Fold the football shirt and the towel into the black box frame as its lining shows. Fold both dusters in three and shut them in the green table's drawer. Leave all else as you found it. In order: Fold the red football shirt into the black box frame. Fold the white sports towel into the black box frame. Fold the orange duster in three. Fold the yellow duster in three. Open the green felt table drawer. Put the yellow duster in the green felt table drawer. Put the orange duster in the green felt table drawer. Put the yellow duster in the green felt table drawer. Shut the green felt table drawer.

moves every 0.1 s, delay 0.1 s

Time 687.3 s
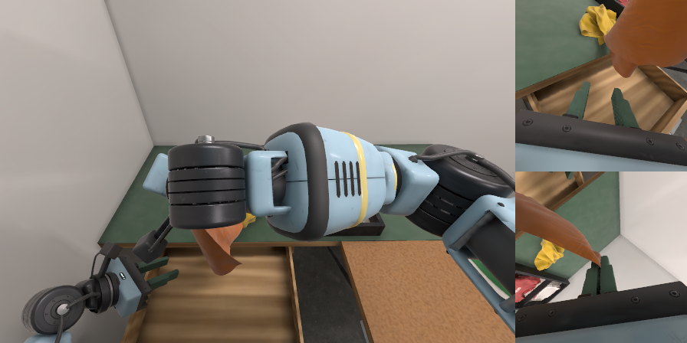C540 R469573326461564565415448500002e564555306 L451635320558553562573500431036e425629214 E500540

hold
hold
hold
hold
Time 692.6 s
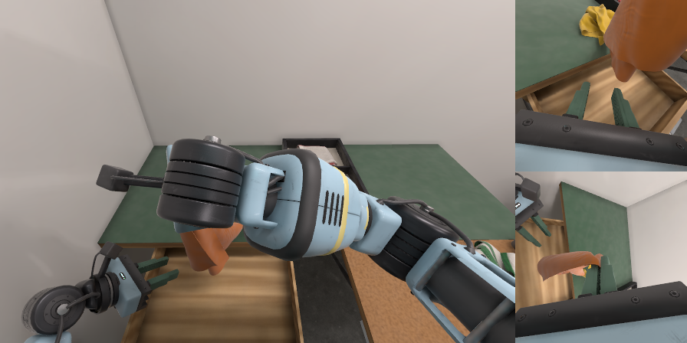C540 R467573326461565565490427567002e556575301 L451635320558553562573500431036e425629214 E500540

R499500500493511512500
R499500500493512512500
R499500500493512512500
R499499500494512512500
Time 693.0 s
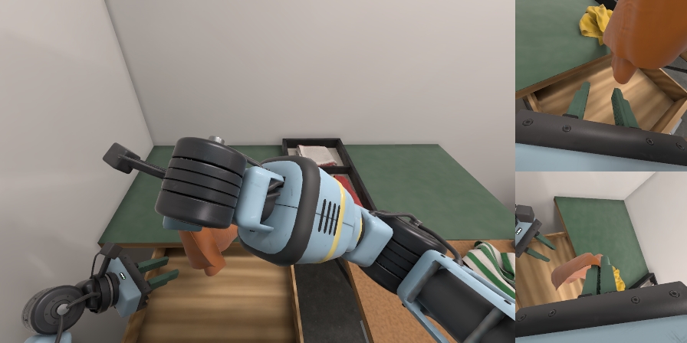C540 R467573326460565565519436575002e552581298 L451635320558553562573500431036e425629214 E500540

R499500500493512512500
R500500500493512512500
R499500500493511512500
R499500500493511512500
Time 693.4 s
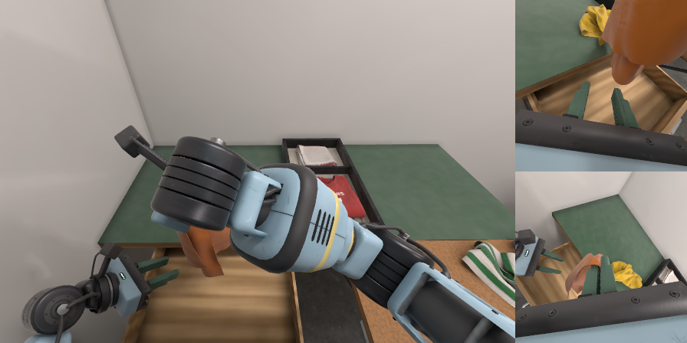C540 R467573326460564565543450575002e549586295 L451635320558553562573500431036e425629214 E500540

R500500500493512511500
R499500500493512511500
R499500500493512512500
R499500500493512512500e494507494
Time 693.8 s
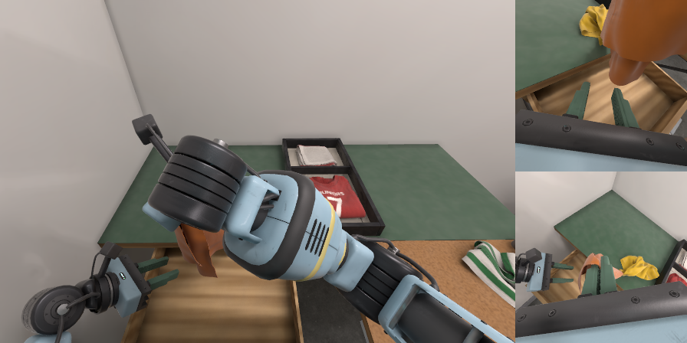C540 R466573326460565565563467571002e545590291 L451635320558553562573500431036e425629214 E500540

R499500500493512512500e498502498
R500500500494511511500e501499501
R500500500496506507500
hold
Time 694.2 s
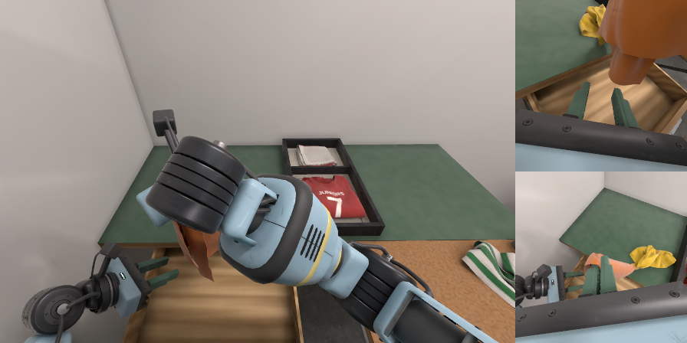C540 R466573326460564566578486561002e545591291 L451635320558553562573500431036e425629214 E500540

hold
hold
hold
R500500500500501500500
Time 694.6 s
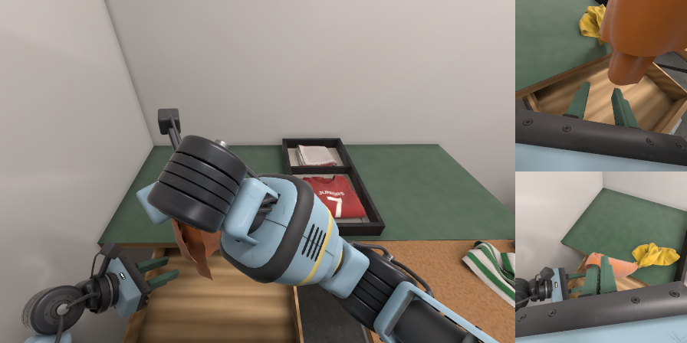C540 R466573326460564565578487561002e544591291 L451635320558553562573500431036e425629214 E500540

hold
hold
hold
hold
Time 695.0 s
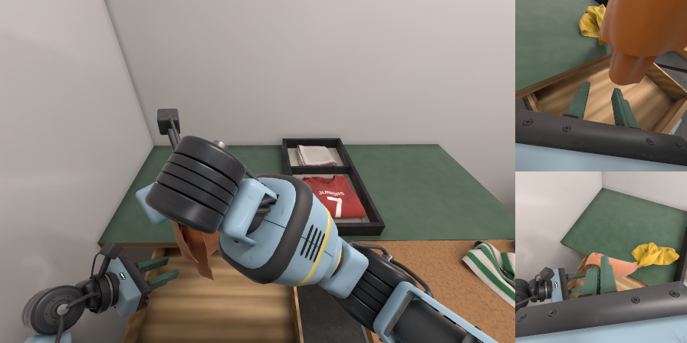C540 R466573326460564565579487560002e544591291 L451635320558553562573500431036e425629214 E500540

hold
hold
hold
hold
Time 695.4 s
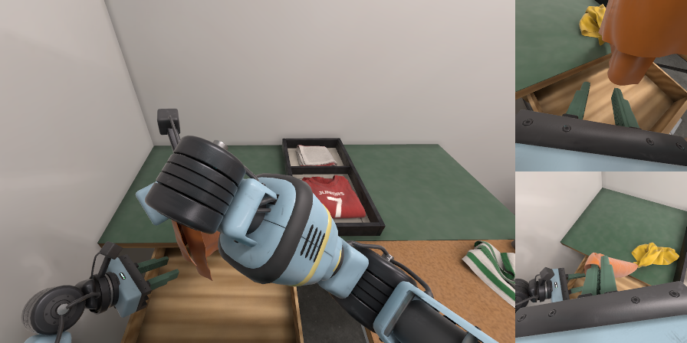C540 R466573326460564565579487561002e544591291 L451635320558553562573500431036e425629214 E500540

hold
hold
hold
hold
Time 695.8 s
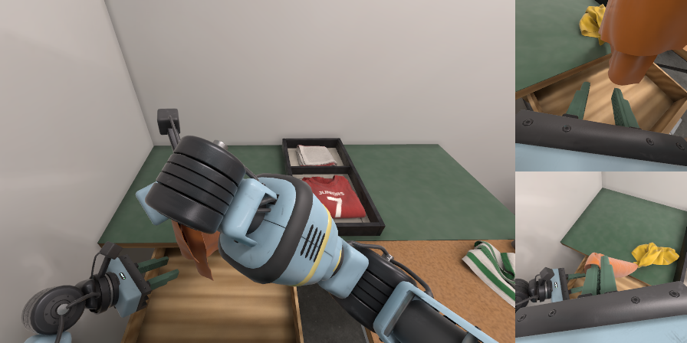C540 R466573326460564565579487561002e544591291 L451635320558553562573500431036e425629214 E500540

hold
hold
hold
hold
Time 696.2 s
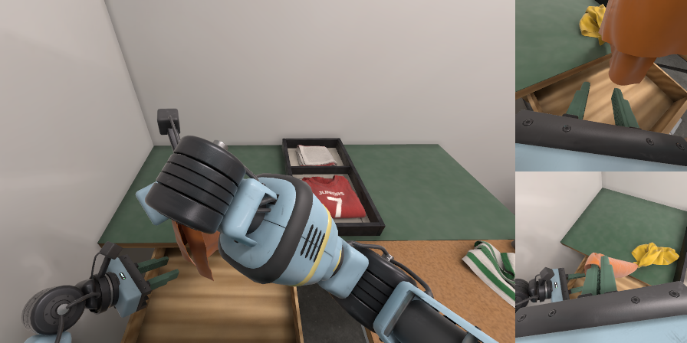C540 R466573326460564565579487561002e544591291 L451635320558553562573500431036e425629214 E500540

hold
hold
hold
hold
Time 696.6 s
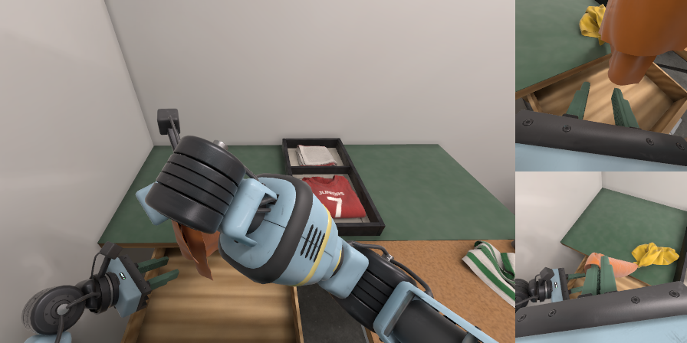C540 R466573326460564565579487561002e544591291 L451635320558553562573500431036e425629214 E500540

R499499505 L496497497505498496500
R498498510500499501500 L492493493509496492500
R497498511501499501500 L491492490511495491500
R497498511 L490492491511494492500
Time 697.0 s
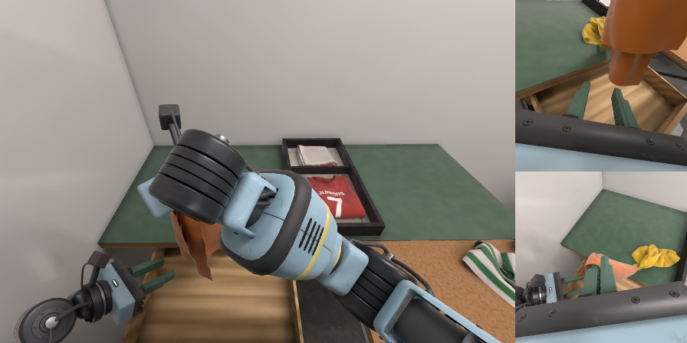C540 R465572329459564565578487561002e544590292 L448633318559541570576501435036e428629206 E500540

R497498511 L490493491511494491500
R497498511501500501500 L490493492511495491500
R497498511 L490493491510495491500
R497498511 L490493491509495492500
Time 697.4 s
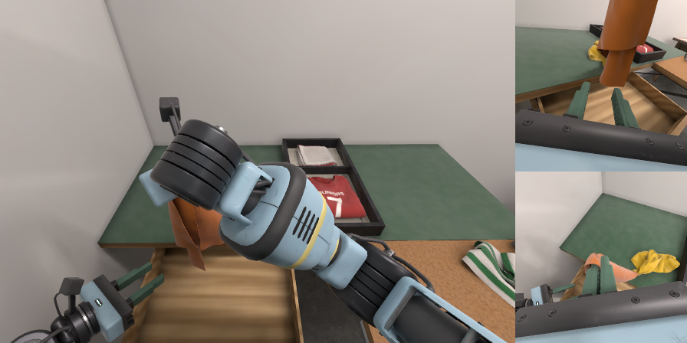C540 R464571334459563566578487561002e544589292 L444629314557521580581501442036e433627197 E500540

R497498511 L494496495506496495500
R497498511501501500500 L498499499
R497498512
R497498511501500501500 L500500500
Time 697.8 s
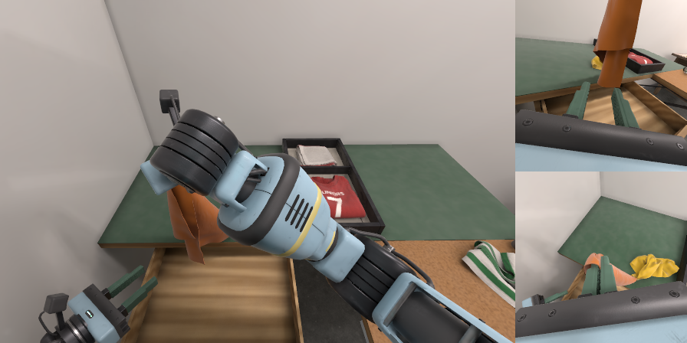C540 R463571339460562567579486560002e543587293 L442628313555514583583500445036e436627194 E500540

R498499506
hold
hold
hold
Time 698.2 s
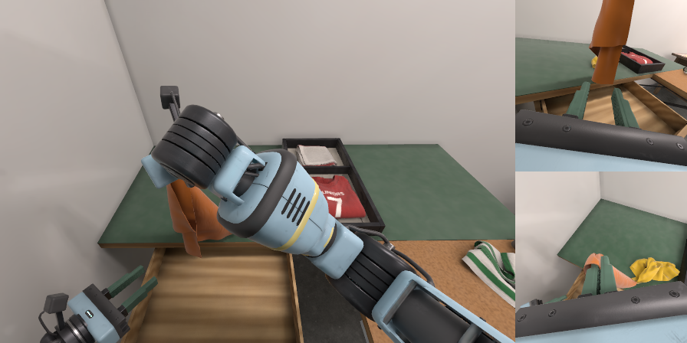C540 R462570340459562567579487560002e543586293 L442628313555514583583500445036e436627194 E500540

hold
hold
hold
hold
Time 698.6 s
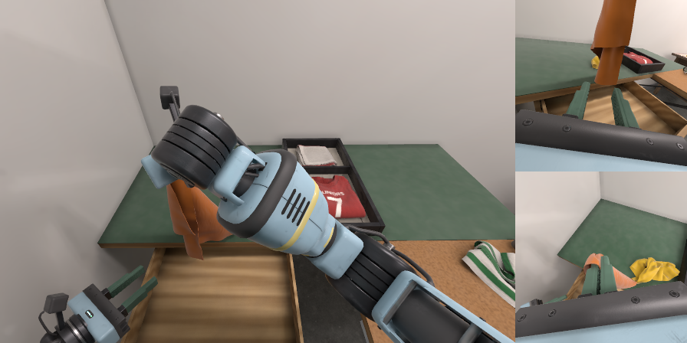C540 R462570340459562567579487560002e543586293 L442628313555514583583500445036e436627194 E500540

hold
hold
hold
hold
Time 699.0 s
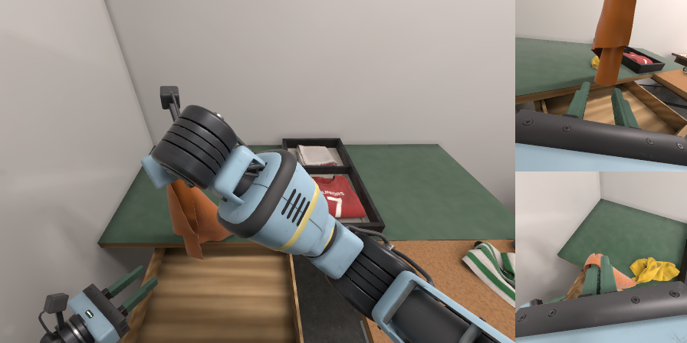C540 R462570340459562567579487560002e543586293 L442628313555514583583500445036e436627194 E500540

hold
hold
hold
hold
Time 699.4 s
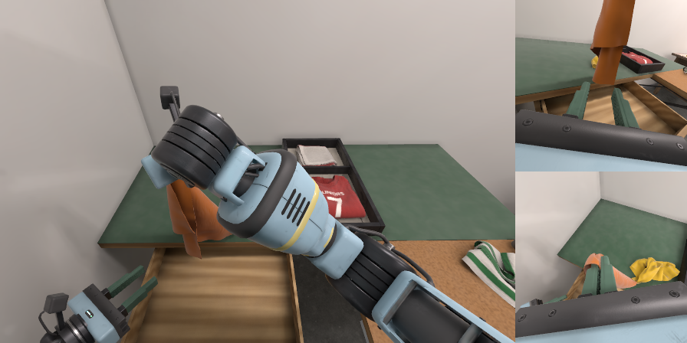C540 R462570340459562567579487560002e543586293 L442628313555514583583500445036e436627194 E500540

hold
hold
hold
hold
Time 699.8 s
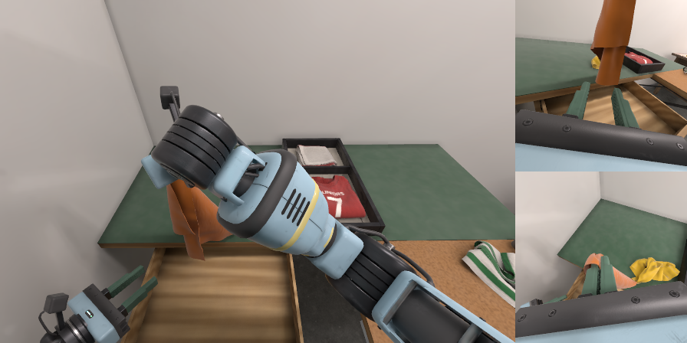C540 R462570340459562567579487560002e543586293 L442628313555514583583500445036e436627194 E500540

hold
hold
hold
hold
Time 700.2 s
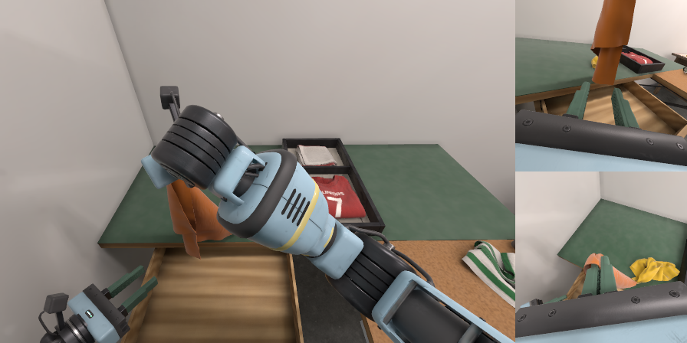C540 R462570340459562567579487560002e543586293 L442628313555514583583500445036e436627194 E500540

hold
hold
hold
hold
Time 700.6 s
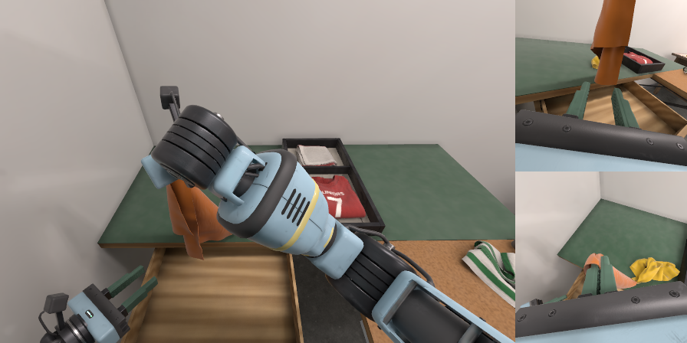C540 R462570340459562567579487560002e543586293 L442628313555514583583500445036e436627194 E500540

hold
hold
hold
hold
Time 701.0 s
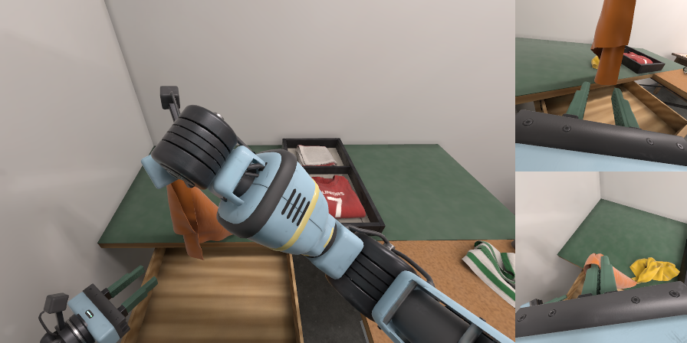C540 R462570340459562567579487560002e543586293 L442628313555514583583500445036e436627194 E500540

hold
hold
hold
hold
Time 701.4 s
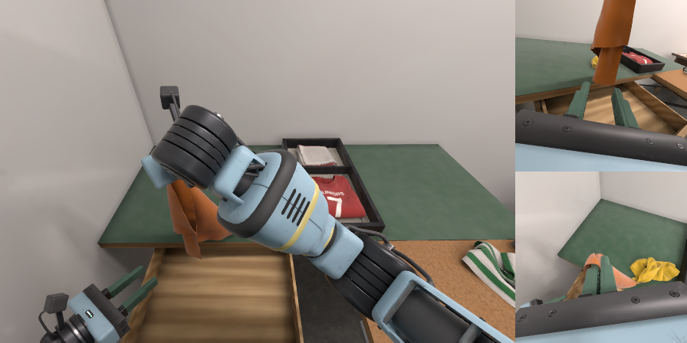C540 R462570340459562567579487560002e543586293 L442628313555514583583500445036e436627194 E500540

hold
hold
hold
hold
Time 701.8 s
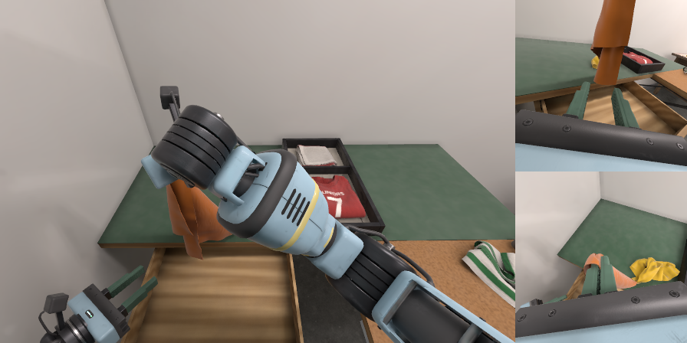C540 R462570340459562567579487560002e543586293 L442628313555514583583500445036e436627194 E500540

hold
hold
hold
hold
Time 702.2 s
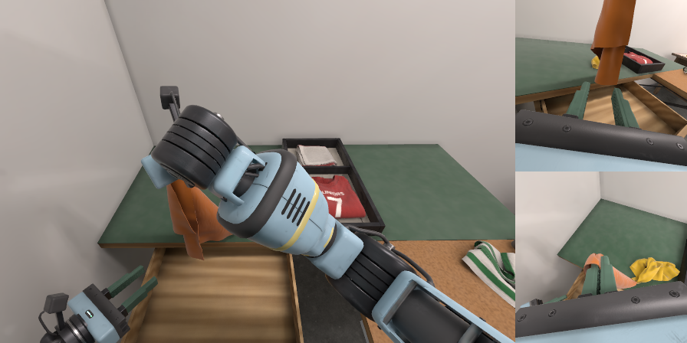C540 R462570340459562567579487560002e543586293 L442628313555514583583500445036e436627194 E500540

hold
hold
hold
hold
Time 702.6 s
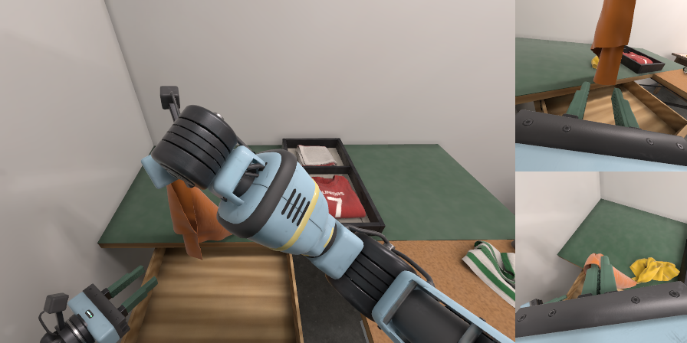C540 R462570340459562567579487560002e543586293 L442628313555514583583500445036e436627194 E500540

hold
hold
hold
R499506489497499500500 L500502501498501502503
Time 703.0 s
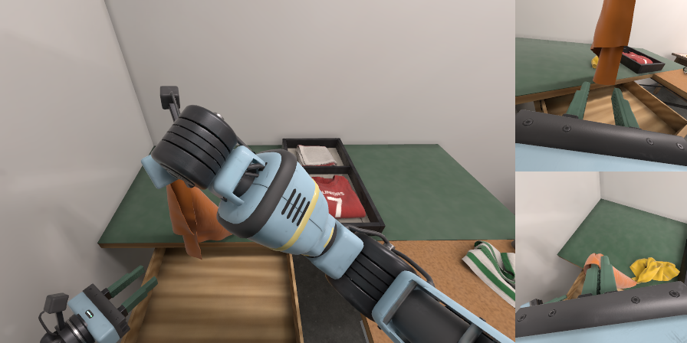C540 R462570340459562567579487560002e543586293 L442628313555514583583500445036e436627194 E500540

R499512478494498500500 L501503502495502504505
R499514474493497499500e500508495 L501504502493502505500
R499514474493497499500e503504498 L501504502493502506500
R499514474493498499500e503505498 L501504502493502506500
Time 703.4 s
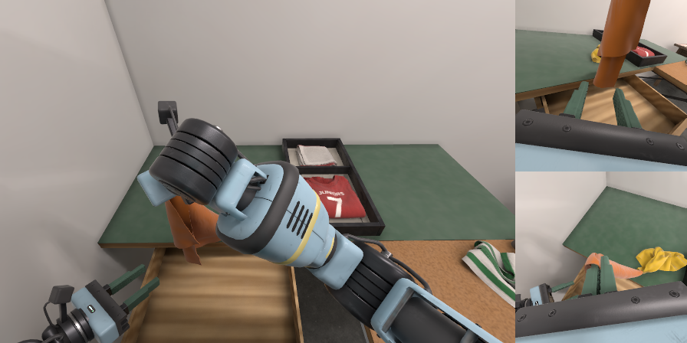C540 R462576330457568560576492564002e544590292 L443630314556525579582501442041e431627197 E500540

R499514474493498499500e504504499 L501505501493502505504
R498514474494497499500e506501502 L500504501493502505500
R499514475494497500500e508501502 L501504502493502505503
R500518478493498501500e506507497 L501505501493502505500
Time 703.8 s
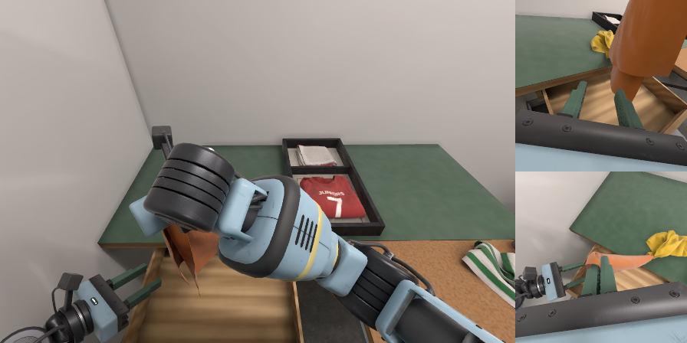C540 R461582319456573552574497568002e546591292 L443632314556538574580501440048e427627200 E500540

R501520480492499501500 L500504501493502505500
R502522481492499501500 L500504501493502506500
R502521481493499502500 L500504502494502506504
R501521481493499502500 L501504502494502505500
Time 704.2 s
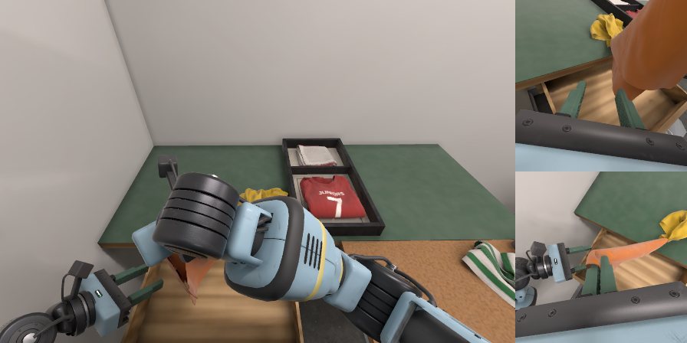C540 R462592310453578542572506569002e548597288 L443634315554550568578501437052e424628204 E500540

R501521482493499501500 L501504501493502505500
R501521482493499501500 L500504501493502505500
R502520482494499502500 L500503501494502505500
R501512489496499501500 L500502500496501503500
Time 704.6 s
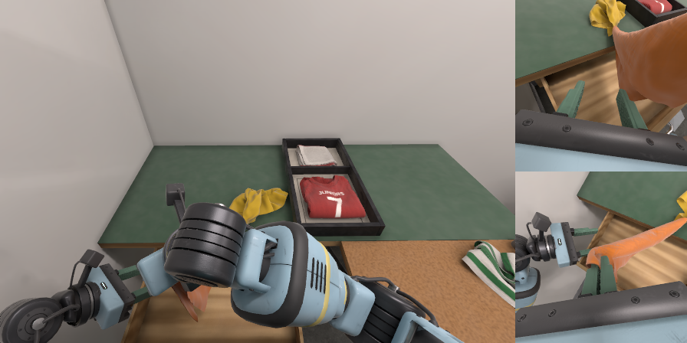C540 R463601302451581534571514569002e550604282 L443635315552560561576500435052e420628209 E500540

R500504496 L500501500498500501503
hold
hold
hold
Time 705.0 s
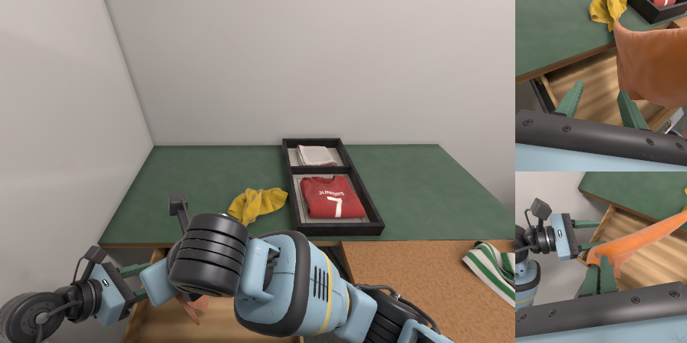C540 R463602301451581532571515569002e551605282 L443636315551562560576500435055e420628210 E500540

hold
hold
R502510500498500501500
R503521500497500501500
R504526500496500501500
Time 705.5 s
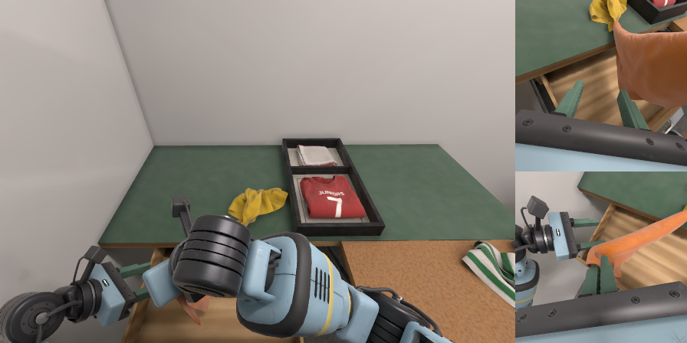C540 R463606301451582530571517568002e553607280 L443636315551562560576500435055e420628210 E500540

R504524500496500502500
R504524500496500502500
R505524500496500502500
R511522500497500501500
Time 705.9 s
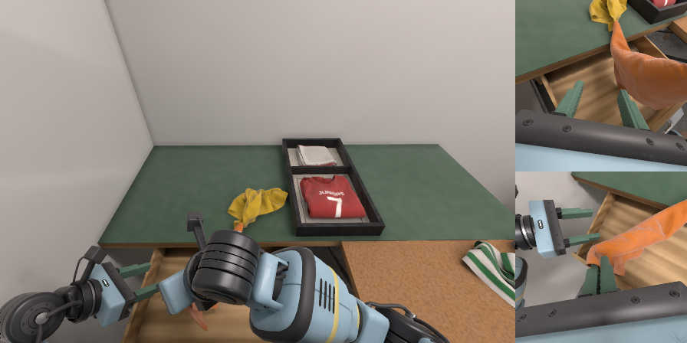C540 R465617301449582525570523567002e558612275 L443636315551561560576500435055e420628210 E500540

R517520500497500501500
R520518500497500501500
R520519500496500501500
R520518500496500501500
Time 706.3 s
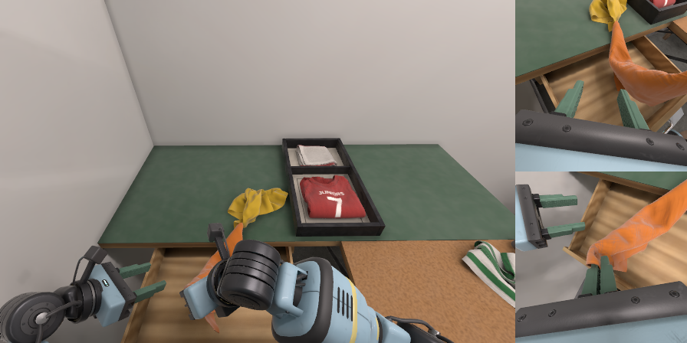C540 R473626302448582521570527566002e568616271 L443636315551561560576500435055e420628210 E500540

R520518500497500501500e525504491
R520518500497500501500
R520518500497500501500
R521516500497500501500
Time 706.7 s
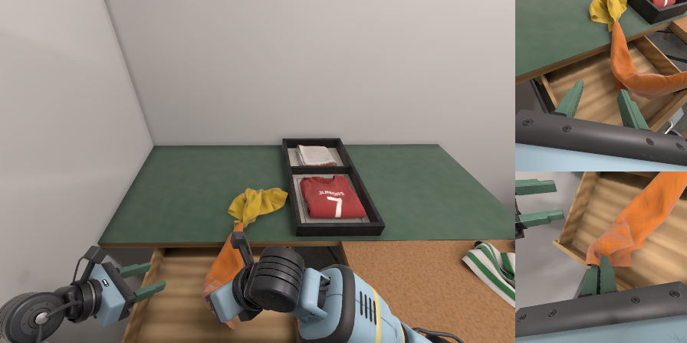C540 R481632302447583518570531565002e576617268 L443636315551561560576500435055e420628210 E500540

R522514500497500501500
R522512500498500501500
R522512500498500501500
R523512500498500501500
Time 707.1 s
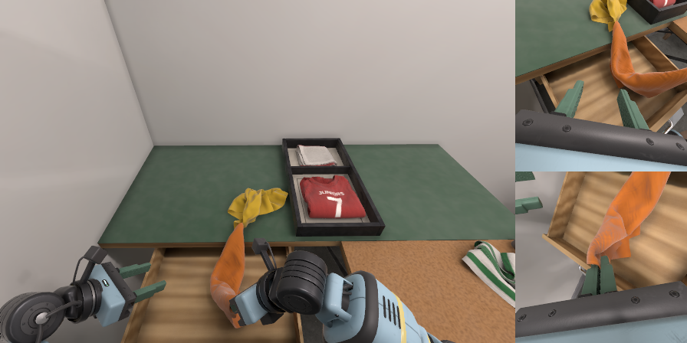C540 R492639302445582515569535563002e588618262 L443636315551561560576500435055e420628210 E500540

R523513500497499501500
R523512500
R523512500498500501500
R523513500498500501500
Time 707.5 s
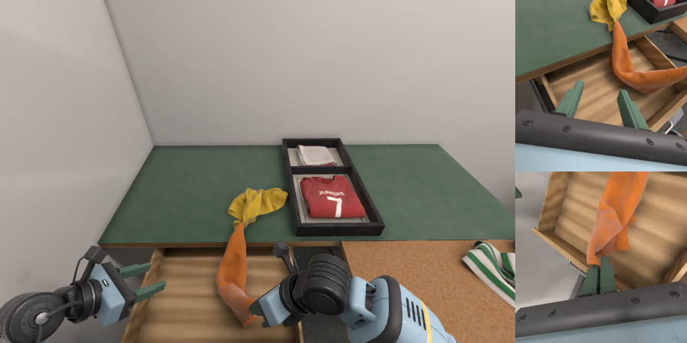C540 R502645302444582512568538563002e598617257 L443636315551561560576500435055e420628210 E500540

R522512501497500501500
R522512500
R521512500498500500500
R513507500
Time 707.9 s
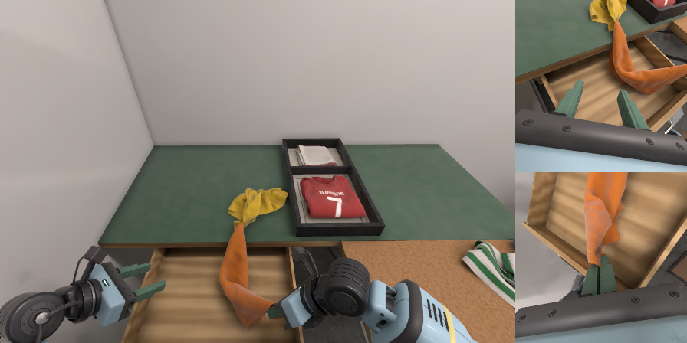C540 R511649302443582509568540562002e604615254 L443636315551561560576500435055e420628210 E500540

hold
R500500500
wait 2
E501502
E508518
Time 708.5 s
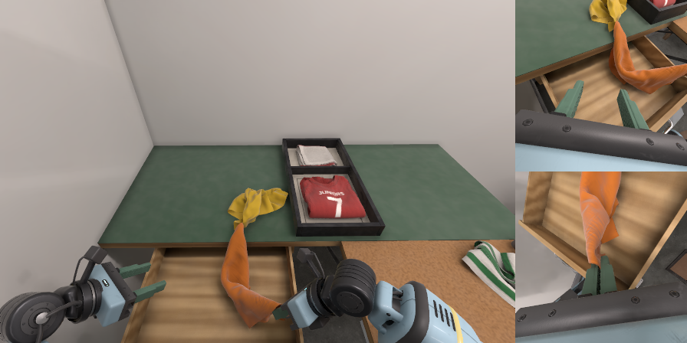C540 R513650302443582508568540561002e606614253 L443636315551561560576500435055e420628210 E500540

E519543
E529565
E530568
E522549
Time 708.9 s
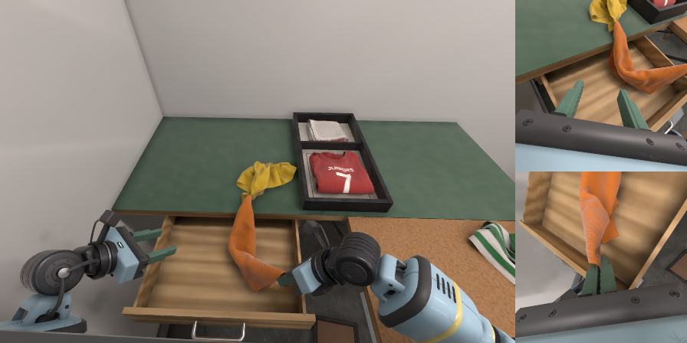C551 R519647303444582513573540555002e608610246 L450632322556561555570500429055e418624219 E505551

hold
hold
hold
hold
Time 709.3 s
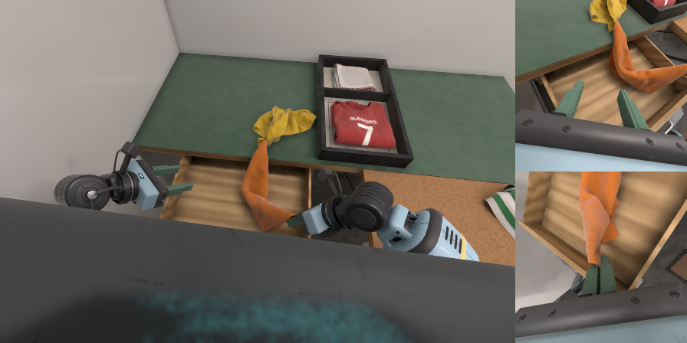C558 R523644304445582516576540551002e609608242 L456630327559561552566500425055e418622226 E508558

hold
hold
R487487501
R474474502
R469469502
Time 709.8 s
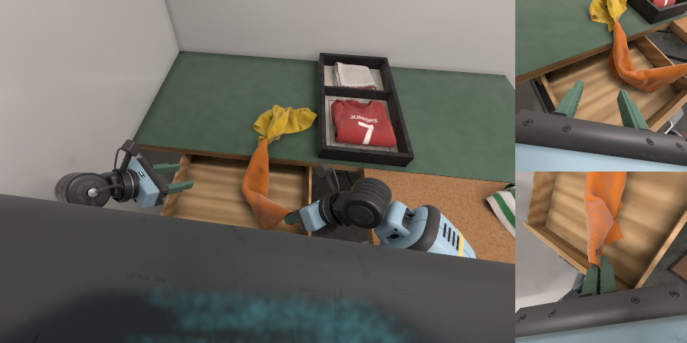C558 R519640304445582517576541551002e607608243 L456630327559562552566500425055e418622226 E508558

R469470502
R470470502
R469471502
R464482503502500500500
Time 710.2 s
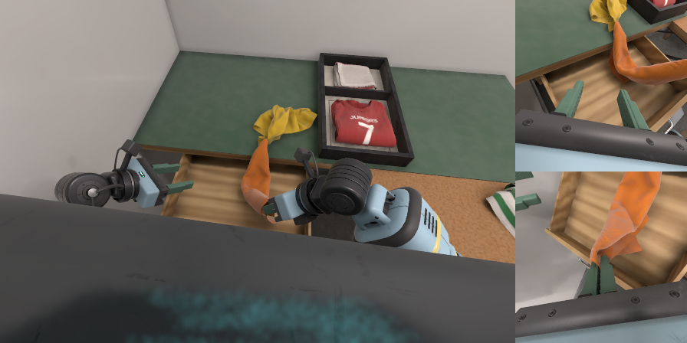C558 R504626305445582516576540551002e594610256 L456630327559562552566500425055e418622226 E508558

R459494504504500499500
R456500504505500498500
R456500504505500498500
R456500504505500498500
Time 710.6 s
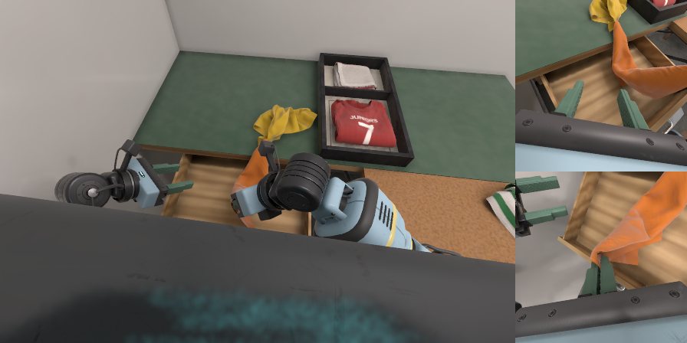C558 R488624307447582521577536553002e582611261 L456630327559562552566500425055e418622226 E508558

R461501503504501498500
R478505501
R497510500501500500500
R506513499
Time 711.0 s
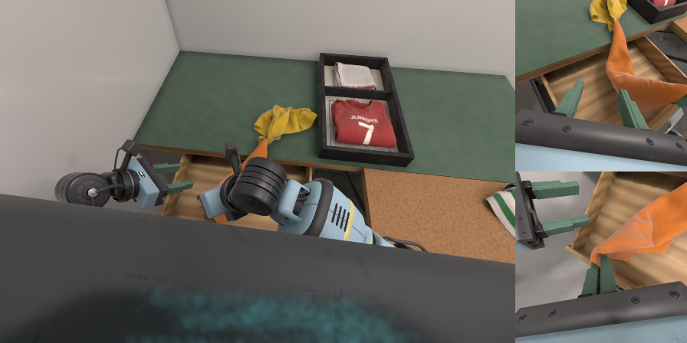C558 R475627308449582526578531554002e569611264 L456630327559561552566500425055e418622226 E508558

R509513499
R517508498498500501500e518501496
R526504497497500501500
R531501496497500501500
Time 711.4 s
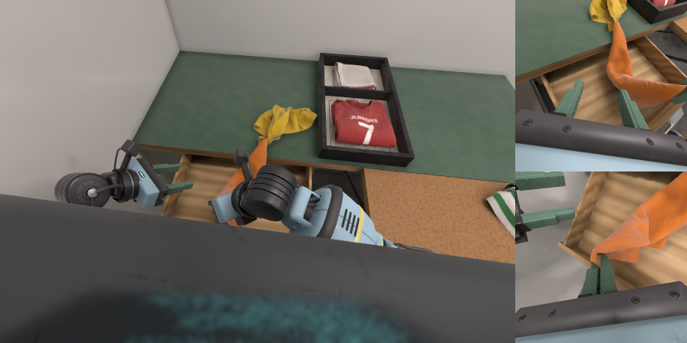C558 R482630307448582524578533554002e576612262 L456629327559561552566500425055e418622226 E508558

R532501495496500502500
R531502496496500502500
R530503496496499502500
R530502496497499502500
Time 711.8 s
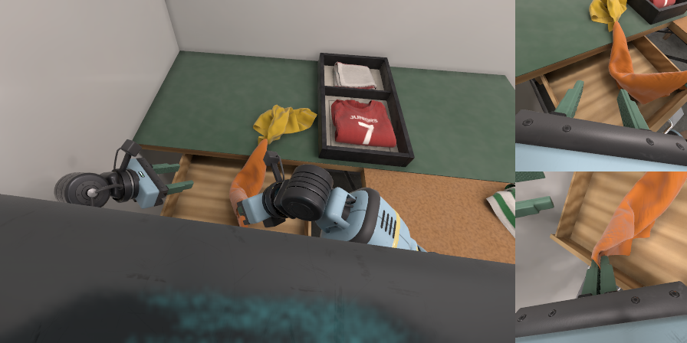C558 R496631305446582519576538552002e589611257 L456629327559561552566500425055e418622226 E508558

R529501496497500502500
R518501497
R506500499499500500500
hold
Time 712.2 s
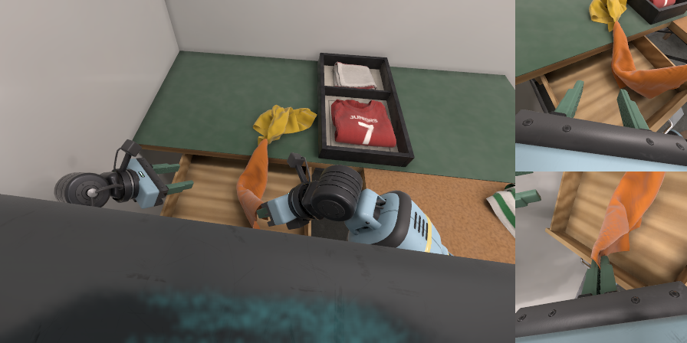C558 R504631304445582517576541551002e596610253 L456629327559561552566500425055e418622226 E508558

R499500501
hold
hold
hold
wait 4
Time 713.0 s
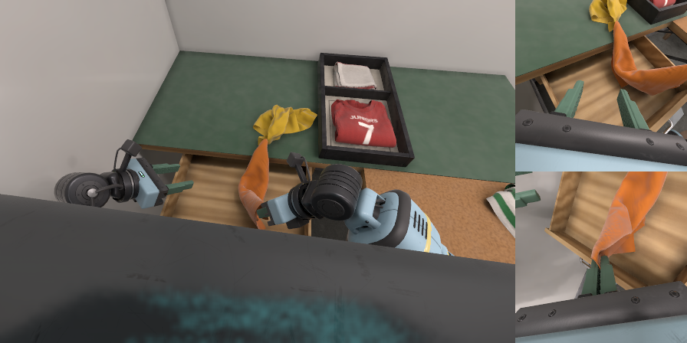C558 R504631304445582516576541551002e596610254 L456629327559561552566500425055e418622226 E508558

L502498500502501499500
L506495500504502498500e497499498
L510491500506504497500e496498497
L514487500508505495500e498499496
L518483500511505493500e500499494
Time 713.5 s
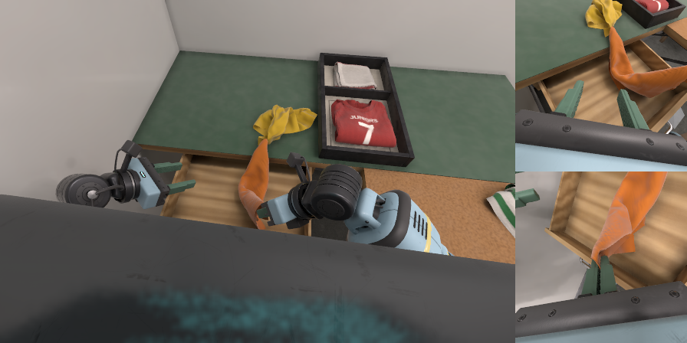C558 R504631304445582517576541551002e596610254 L459626327564555554563503422055e417621225 E508558

L520479499514506491500e500500492
L520473498516506490500e500499492
L519470498517504488500e500499491
L518466498519502487500e500498489
